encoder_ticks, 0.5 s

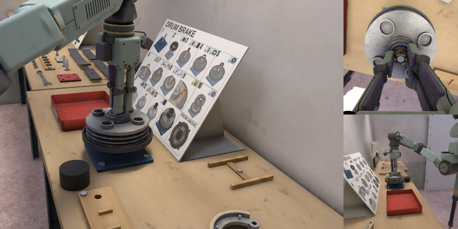R joints 54 107 -67 114 -65 103 27, 623 47 133, 0 0 -100, 63 -78 0, 21. Torso joints 566. Base. Camera 671 -670 410, 9 92 -39, 100 -7 7
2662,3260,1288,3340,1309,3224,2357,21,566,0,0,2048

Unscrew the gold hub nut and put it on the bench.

2664,3259,1289,3341,1309,3225,1585,9,566,0,0,2048
